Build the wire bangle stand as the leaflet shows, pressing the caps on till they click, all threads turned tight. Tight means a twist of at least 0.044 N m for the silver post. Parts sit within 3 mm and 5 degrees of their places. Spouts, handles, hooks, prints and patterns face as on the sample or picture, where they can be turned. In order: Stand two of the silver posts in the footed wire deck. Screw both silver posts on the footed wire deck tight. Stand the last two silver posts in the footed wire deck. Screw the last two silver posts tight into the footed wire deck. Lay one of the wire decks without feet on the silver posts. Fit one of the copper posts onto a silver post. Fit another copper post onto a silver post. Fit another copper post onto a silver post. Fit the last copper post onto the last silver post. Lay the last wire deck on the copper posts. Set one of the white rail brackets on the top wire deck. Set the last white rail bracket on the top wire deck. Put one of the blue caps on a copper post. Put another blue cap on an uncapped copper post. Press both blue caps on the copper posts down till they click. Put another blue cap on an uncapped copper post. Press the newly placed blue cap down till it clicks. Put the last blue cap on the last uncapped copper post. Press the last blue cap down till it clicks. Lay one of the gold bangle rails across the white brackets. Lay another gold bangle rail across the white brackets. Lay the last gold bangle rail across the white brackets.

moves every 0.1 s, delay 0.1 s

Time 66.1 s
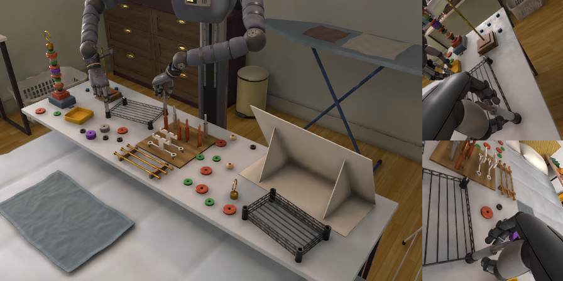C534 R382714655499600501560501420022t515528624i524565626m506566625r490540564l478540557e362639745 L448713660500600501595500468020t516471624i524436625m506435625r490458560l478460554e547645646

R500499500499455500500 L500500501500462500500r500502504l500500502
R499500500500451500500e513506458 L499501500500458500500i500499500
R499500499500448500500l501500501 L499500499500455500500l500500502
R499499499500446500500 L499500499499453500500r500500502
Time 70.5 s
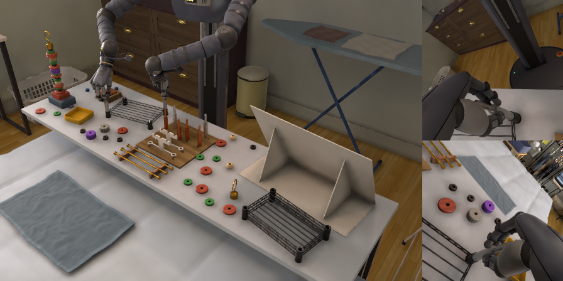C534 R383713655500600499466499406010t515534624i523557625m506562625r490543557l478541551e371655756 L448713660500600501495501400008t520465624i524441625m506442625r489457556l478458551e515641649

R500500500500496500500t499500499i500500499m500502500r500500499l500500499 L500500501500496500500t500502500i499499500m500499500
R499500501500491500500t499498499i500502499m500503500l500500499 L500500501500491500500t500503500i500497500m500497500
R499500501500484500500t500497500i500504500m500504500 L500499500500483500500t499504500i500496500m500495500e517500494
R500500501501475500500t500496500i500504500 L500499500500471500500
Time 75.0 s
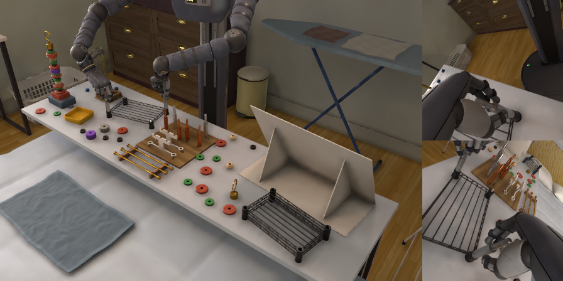C534 R382713655500600500582500443019t516531624i524564625m507566625r491540557l478541551e365645742 L448713660500600500539500408013t527466622i523434626m505442623r490459557l479459552e531645647

Rt500499500m500499500l501500501 L500499500500453501500
Rt500498500i500499500r499499502l501499503 L500500501500455501500
Ri500499500r499501505 L500500502501456501500t495502501m500497501r500500503l500500502e531513508
Rt499498500i500500501m500501500r499500505l500499506 L500499502501457501500t492504502m501495502r500500504l500501503e528528519
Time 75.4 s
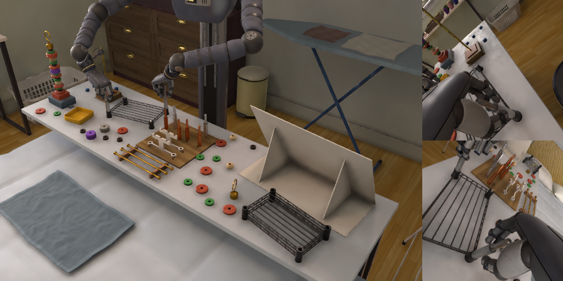C534 R382713655500600500582500443020t516530624i524565625m507565625r490540558l479540553e365645742 L448713660501600500588499452013t527466622i523434626m505441623r490459557l479459552e546647647

Rr500499504 L500499501500462501500t491505502m501495502r500501503
Rr500499503l500499504 L500499500500470501500r500500502
Rr500500502l501499502 L499499499500482501500t496502500m500498500r500500502l500500502
Rr500500502l501500501 L500500499500493500500t497501500r500500502
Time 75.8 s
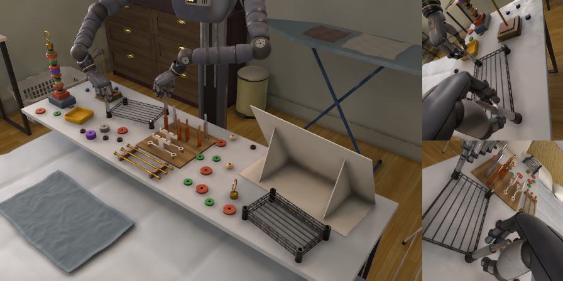C534 R382713655500600500582500443022t515528624i524565626m507566625r490539564l478539558e365645742 L448713661499600501600501499021t518471624i523434626m506436625r491460561l478460555e552656654

Rl501500501 L500500499t498501500m500499500
Rr500501502l500500501 Lr500500502l500500502
Rr500501501 Lt499501500
Lr500500502
L500500501r500500502l500500501
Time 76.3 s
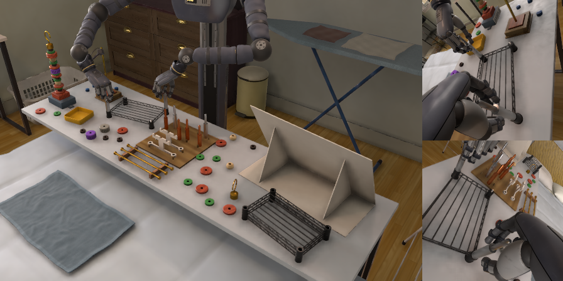C534 R382713655500600500582500443022t515528624i524565626m507566625r490540566l479539560e365645742 L448713660499600500600501502023t515472624i523434626m506435625r491460565l478460558e552656655

hold
L500500501l501501502
Ll501501501
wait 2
R500495500t500497501i500503500m500502500 L500495500t500503500i500498499m500497500
R500488500 L500489500
R500477500t500497500 L501479499t500502500i500498500
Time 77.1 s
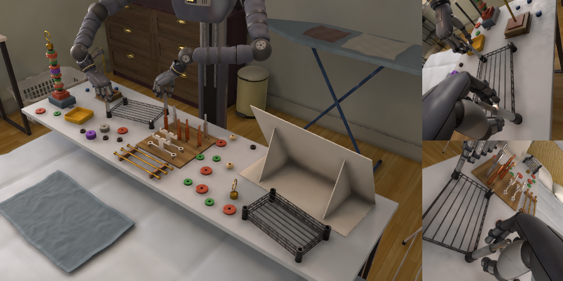C534 R382712655500600500582500443024t515527624i524567626m507567625r490540566l479539560e364644742 L448712661499600500600501502025t515473624i523434625m506433625r491460566l479461559e552656654

R501469500 L502471497500499500500
R507467494500501500500 L504468487500496500500
R514470487500502500500 L508470476500494499500
R525474477500503500500 L514476465500491499500
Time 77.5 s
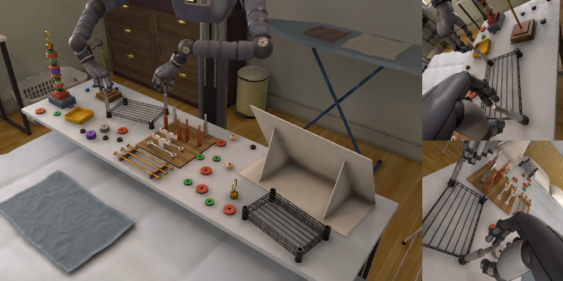C534 R384700654500600500582500442028t515525624i524568626m507568625r490540566l479539560e362640742 L449700657499600500600501506028t515475624i523432626m506432625r491460566l479461559e554651651

R534478470500505500500 L519483457500489500500
R540483468500506500500 L523489454500488500500
R543486469500506500500 L527492455500487500500
R546490472500506500500 L530496458500486500500
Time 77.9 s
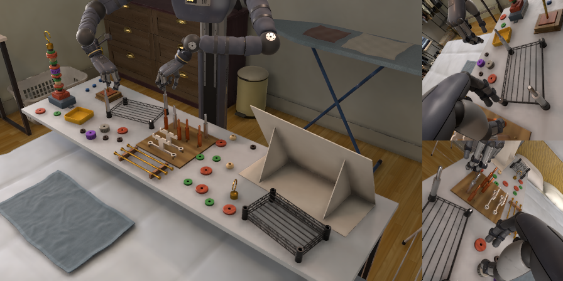C534 R398691641500600500577500437028t515525624i524568626m507568625r490540566l479539560e366642730 L458693639500600500598500522028t515475624i523432626m506432625r491460566l479461559e563645649

R548492475500506500500 L533498461500486500500
R549495479499506500500 L537500464500487500500
R551497482499506500500 L540501466500487500500
R553499485500506500500 L543502470500487500500
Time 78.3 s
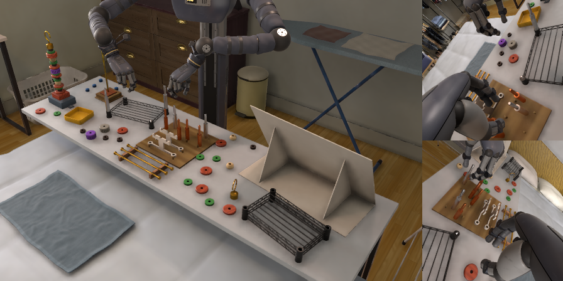C534 R418688631500600500572500430028t515525624i524568626m507568625r490540566l479539560e373645719 L472693623500600500591500541028t515475624i523432626m506432625r491460566l479461559e574642652

R553501488500506500500 L543503474500488500500e529489510
R553504493500506500500 L539502480500489500500
R553507497500506500500 L532502485500491500500
R552512500499506500500 L522501491500494499500
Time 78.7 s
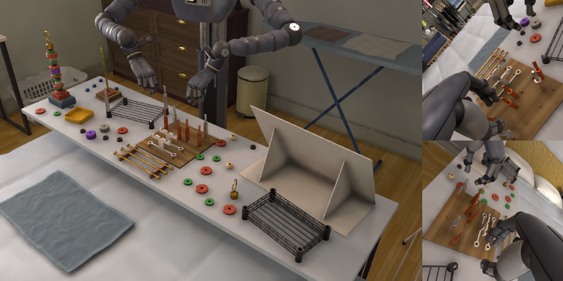C534 R438689627499600500566500425028t515525624i524568626m507568625r490540566l479539560e381648711 L488693613499600501584500555028t515475624i523432626m506432625r491460566l479461559e583639655

R549516502499505500500 L514501495500497499500
R537522503500504499500 L506500498
R523525503500503499500e515512498
R511521502
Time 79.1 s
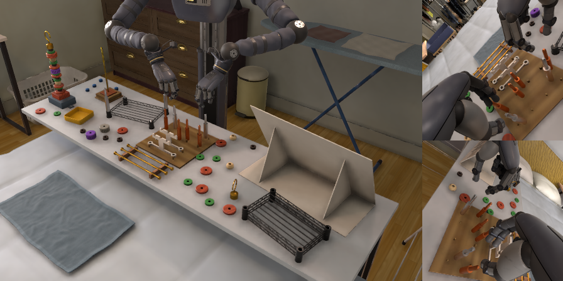C534 R460697627500600500560500420028t515525624i524568626m507568625r490540566l479539560e393656706 L495694611500600501581500559028t515475624i523432626m506432625r491460566l479461559e587638657

R503515501
R499508500
hold
hold
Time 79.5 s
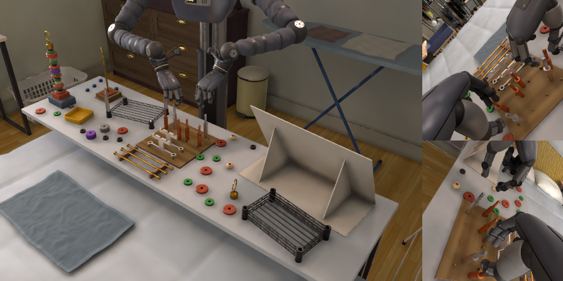C534 R461702627500600500559500419028t515525624i524568626m507568625r490540566l479539560e394658707 L495694611500600501581500559028t515475624i523432626m506432625r491460566l479461559e587638657

hold
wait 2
L499500499
hold
hold
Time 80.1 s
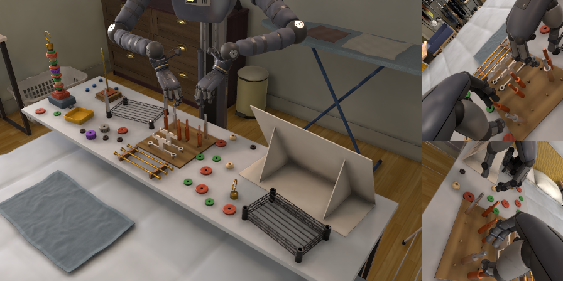C534 R461702627500600500559500419028t515525624i524568626m507568625r490540566l479539560e394658707 L495694610500600501581500559028t515475624i523432626m506432625r491460566l479461559e587638657

hold
R500504501
R501510501500500501500
R501519501
R500525501
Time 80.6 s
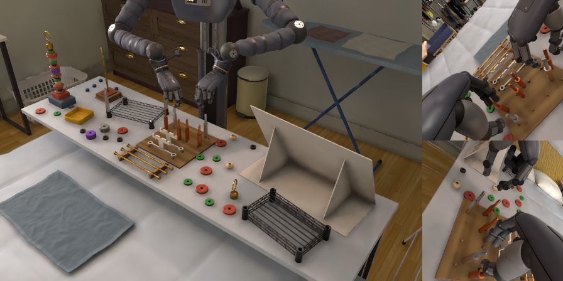C534 R461705628500600499559500419028t515525624i524568626m507568625r490540566l479539560e395659707 L495694610500600501581500559028t515475624i523432626m506432625r491460566l479461559e587638657

R500529501
R500528500
R500522500
R500513500500500500500
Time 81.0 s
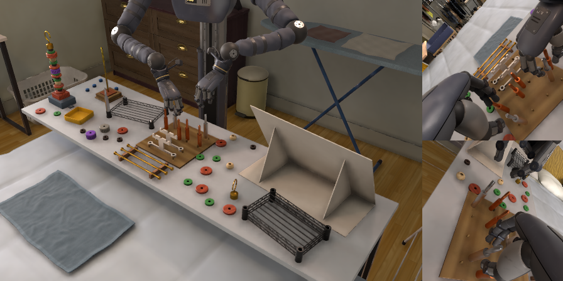C534 R461717628499600500559500419028t515525624i524568626m507568625r490540566l479539560e398662709 L495694610500600501581500559028t515475624i523432626m506432625r491460566l479461559e587638657

R500506500
hold
hold
hold
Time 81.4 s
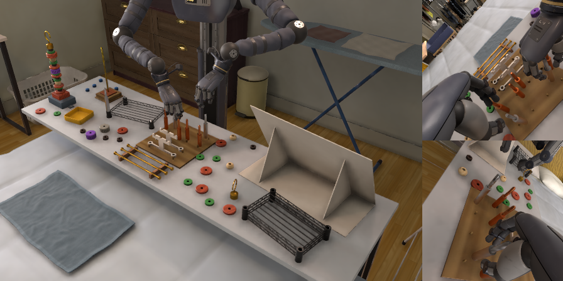C534 R461719628499600500559500419028t515525624i524568626m507568625r490540566l479539560e398663709 L495694610500600501581500559028t515475624i523432626m506432625r491460566l479461559e587638657

Rt500505500i500494500m500495500
hold
Rt500505500i500493500m500495500
Rt500504500i499495500m500495500
Rt500503500
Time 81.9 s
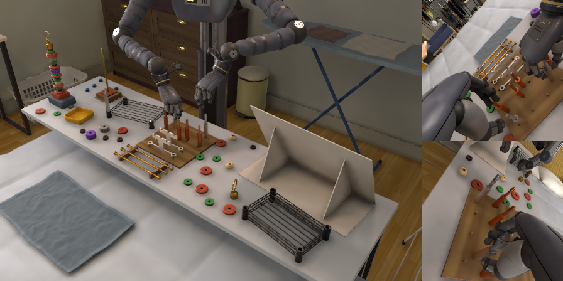C534 R461719628499600500559500419016t515530624i524561626m507562625r490540566l479539560e398663709 L495694610500600501581500559028t515475624i523432626m506432625r491460566l479461559e587638657

Rt500503500
Ri500497499m500498499
Rt501507498i500495498m499496498r500500498l500500498
Rt501505498m499497498r500500497l501500497
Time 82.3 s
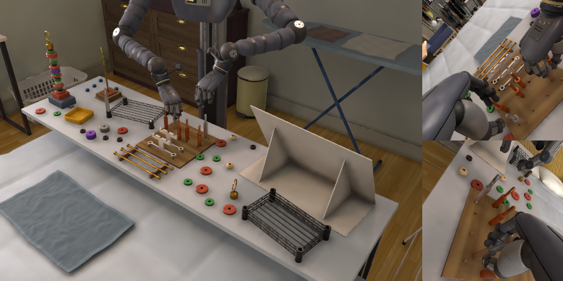C534 R461719628499600500559500419012t515532624i524558625m506560625r490540566l479539559e398663709 L495694610500600501581500559028t515475624i523432626m506432625r491460566l479461559e587638657

Rt501506498
R500497501t501507498m500497499r500500497l501501497 L500500500500498500500
R500491501t501508498i499496499r500500497 L500501500499494500500
R500480500l500500498 L500503501499490501500
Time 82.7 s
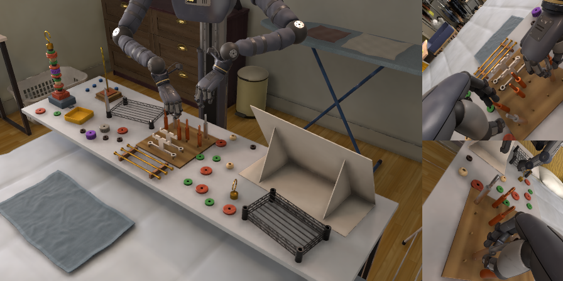C534 R461718628499600500559500419010t515533624i524558625m506559625r490540562l479540556e398662709 L495694610500600500578500562028t515475624i523432626m506432625r491460566l479461559e587638657

R500468499t500508498m500496499r500500497l500500498 L500506501500486500500
R500460500i499495499l500500498 L499509500500485500500
R500458500r500501497l500501498 L499513500500487500500
R500464500t501510497i499494498m500495498l500501498 L500515500500492500500
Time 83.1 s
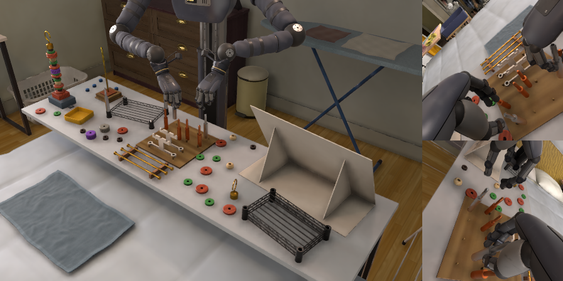C534 R461702628499600500559500419010t515533624i524557625m506559625r490540559l479540553e394658707 L494698610499600500564500576028t515475624i523432626m506432625r491460566l479461559e585643659

R500475500501500499500l500501498 L500513500
R500487500m500494498r499501498 L500509500
Rt501509497m500495498l500501499
R500499500t501508498r500501499 L500501500
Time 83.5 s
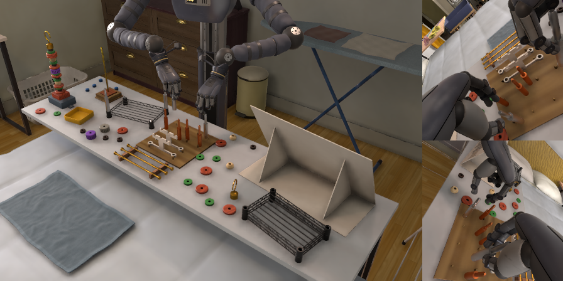C534 R461695628500600500559500419009t515533624i524557625m506559625r490541556l478541551e393656706 L494702610499600500562500578028t515475624i523432626m506432625r491460566l479461559e584645660

Ri499496499m500496498r500502499
hold
Rt500508498m500497499 L500502500
Rt500506499 L500507500500499499500
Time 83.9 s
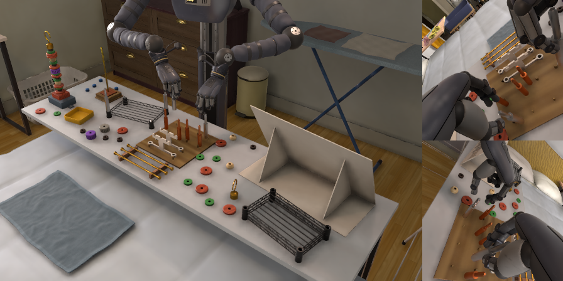C534 R461695628500600501559500419010t515533624i524557625m507559625r490543556l478542551e393656705 L494702610499600500562500578028t515475624i523432626m506432625r491460566l479461559e584645660

Rt500505499i499497499r500499501l501500501 L500514501
Rt500504499i499498499m500498499r500499502l501499502 L500522501
Rt501503499r500499503 L500527500e496508503
Rm500499499r500499504l500499503 L500529500e495508503
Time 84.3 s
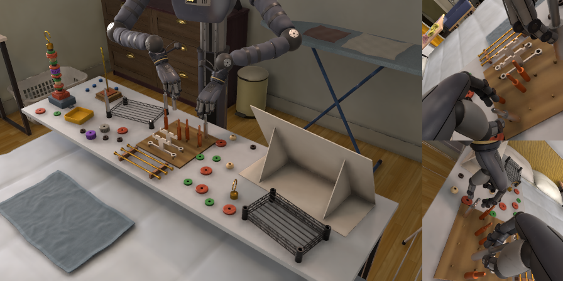C534 R461695628500600500559500419010t515532624i523557625m507559625r490542557l479541552e393656705 L494709610500600500562500579028t515475624i523432626m506432625r491460566l479461559e583647660

Rt500502500i500499500l500499503 L501526500
Rt500505499i500498500r500499503 L500518501
Rt501508498i500497499m500497499r500500501 L500510500
Rt501506498r500500499l501500499
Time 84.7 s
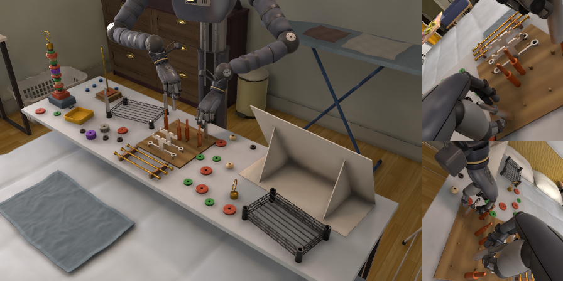C534 R461695628500600501559500419011t515533624i524557626m507559625r490541561l478540556e393656706 L495719610500600500562500579028t515475624i523432626m506432625r491460566l479461559e581651662

Rt501504499m500498500
Rt500503499i499498499r500500499
Rr500500501
Rl500500501 Lt500495500i500505500m500504500
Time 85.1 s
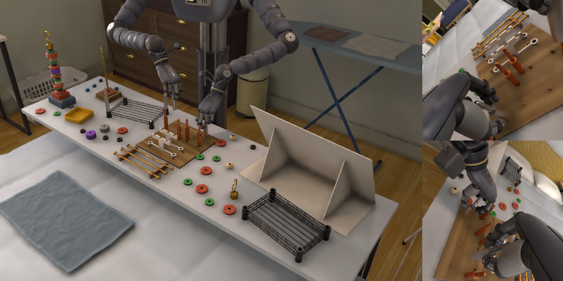C534 R461695628500600501559500419011t515532624i524557625m507559626r490541560l479540554e393656706 L495719610500600500562500579028t515475624i523432626m506432625r491460566l479461559e581651662

hold
Rt501505499 Li500506500m500504500
Rt501506499i500497500m499497499r500500499l500500499 Lt500496500i500506500m500504500
Lt500497500m500504500
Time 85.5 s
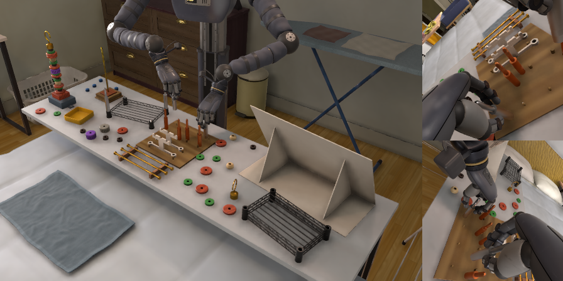C534 R461695628500600501559500419011t515532624i524557625m507559626r490541561l479540555e393656706 L495719610500600500562500579018t515470624i523437626m506436625r491460566l479461559e581651662

Lt500497500m500504500
Rt500504499i499497499m500498499 Lt500499500m500501500
Rt500503499i499498499l500500501 Lt500494498i500504498m500502499r499500499l500500499
Rt500502499r500500501 Lt501491497i499506498m500503498r500500497l500500497
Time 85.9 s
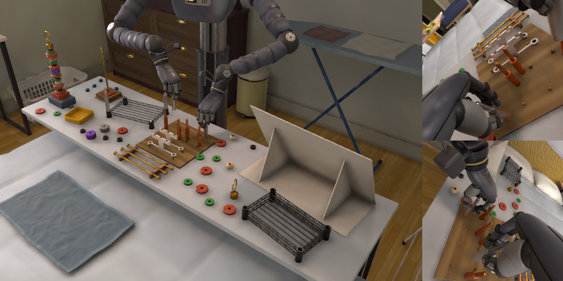C534 R461695628500600501559500419010t515532624i524557626m506559626r490541560l478540554e393656706 L495719610500600500562500579012t515467624i523441626m506439625r490460566l479461559e581651662

Ri500499499m500499499r500500502l501500502 Lt500494498i500504499m500502499l501500497
R498498500t500502499 L500497501t501493498i499504499m500503499r500500497
R496494500r500500502l501500502 L500491501i499505498r500500497l501499498
R492487499t500505499i499498499m500498499l500500501 L500480499t501492498i499506498m500504499l500500498
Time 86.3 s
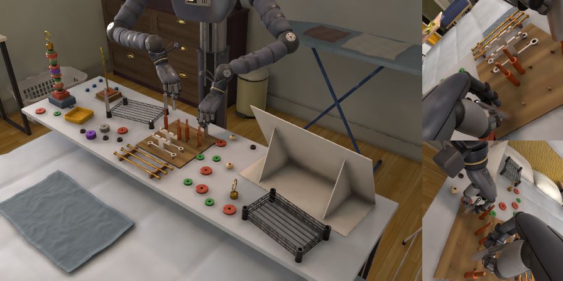C534 R461695628500600501559500419011t515532624i524557625m506559625r490541562l479540556e393655706 L495718610500600500562500579010t515466624i524442625m506440625r490460562l479461556e581651662

R485480497499501500500t501510498i499496499m500496499r500500499l500500499 L500468498500499500500r500500497l500500498
R476477495t501514496i499493498m500494498r500500497l500500498e484486500 L503461493500495500500t501491498r500500497l500500498
R467479494500502500500t501514496i499493498m500493497e480484503 L507459487500489500500m500504498l500499498
R459488493500503500500t501510497m500494498r500500497l500501498 L510466481500484500500t501490497i499506498r500499497l500499498
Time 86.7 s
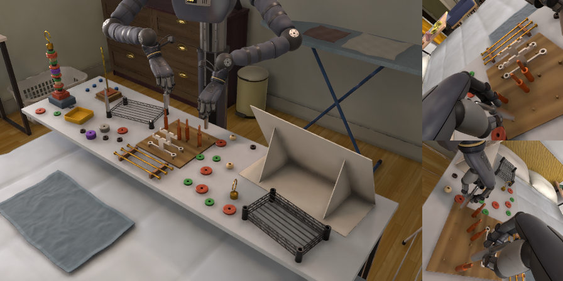C534 R451686626500600500558500418009t515534624i524557625m506559626r490541560l479540555e386650706 L496703607500600500555500583010t515466624i524442625m506440625r491460559l479460553e584646659

R455502492t500507498i499495499m500496498r499500497l500501498 L511476477500482500500m500505498l500499498
R454513492500502500500t500505499i499497499m500497499l500501498 L511486476500481500500
R455519491500503500500t500504499r500501499 L511492476500481500500r499499499l500499499
R459518492t500503499i499498499m500498499r500501501l501500500 L512496476500481500500t501493498i499505499m500504499e490500494
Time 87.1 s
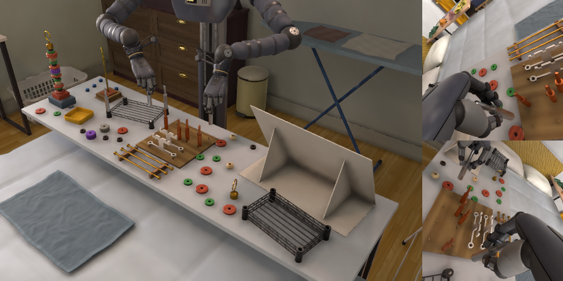C534 R432690622500600500555500416010t515533624i524557625m507559626r490541558l478541553e380648712 L501696597500600500531500595009t515466624i524443625m506440625r490459557l479459551e581645657

R465514494500502500500r500500502l501499502 L513498475500481500500r499499499e489499493
R473509496500502501500t500503499r500499503 L512500476500481500500r500498499
R482504497t501502500i500499500m500499500r500499503l500499503 L513501476499480499500t501494498m499503498
R490500498r500500503 L512501476499480500500t501495499i499504499m499502499r500499500
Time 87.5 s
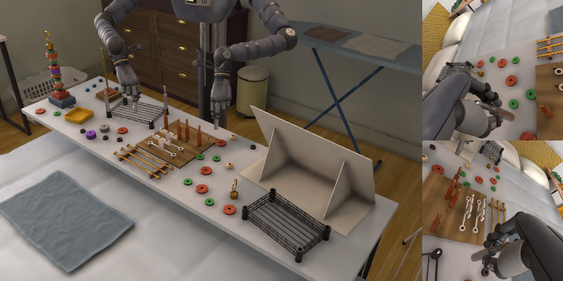C534 R420694620500600500553500415011t515532624i524557625m507559625r490541561l479540555e378648714 L506695587500600500502500600010t515466624i524443626m506440625r490457556l478459551e576645655

Rl500500502 L512501476500481500500t501496499i499503499m500502499r500500501l500500501
Rr500500502 L512500477500481500500t501495499r500501502l500500502
Rt500502499l501500501 L512500477500481500500r500501502
L510499480499484499500l501501501
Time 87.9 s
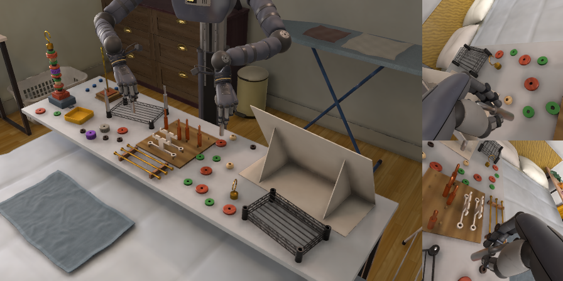C534 R419694620499600500553500415011t515532625i524557626m507559626r490541563l478540557e378648714 L511696578500600500477500597010t516467624i524443626m506441625r490458557l478459552e571646653

R500500500r500500501l500500501 L507498486499489499500
L504498493500494500500
L502499497
hold
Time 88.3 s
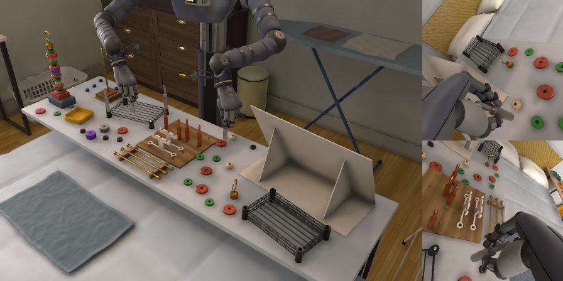C534 R419694620499600500553500415011t515532624i524557626m507559626r490541564l478540558e378648714 L514695572500600500464500593010t516467624i524443626m506440625r490458558l479460553e565646650

L500500501499500500500t501495499r500500501l500500501
Lt501496499m500501500
hold
L500499500r500500501 B498500496
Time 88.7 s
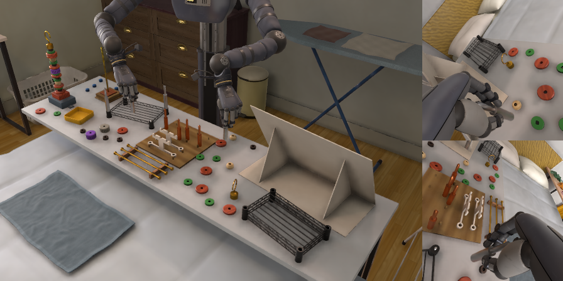C534 R419694620499600500553500415011t515532624i524557626m507559626r490541564l478540558e378648714 L514695572500600499463501593011t516467624i524443626m506440625r490458559l478460554e565646651

Lt501497499i499502499l501500501 B492500484
Lr500501501 B484501465
R499498504 L498498503m500501499r500501502l500500502 B476501447
R497498505 Lt501495499i499503499m500502499 B470502436
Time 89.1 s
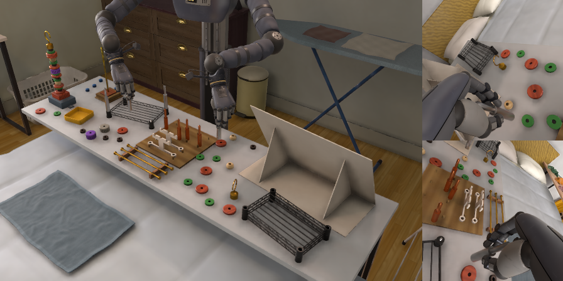C534 R410694631499600500545501411011t515532624i524557626m507559626r490541564l478540558e377647729 L501696576499600500471500596011t516467624i524442626m506440625r490459561l479460555e559646651

R498498504499501499500 L498497503t501491498i499505499m500503499r500500499l500500499 B468502431
R500499502 Lt501488497i499506498m499504498r500500497 B468502430
R501500499500500500500 Ll501499498 B470502437
R501500498 Lt500492498r500499497l500499498 B475502447
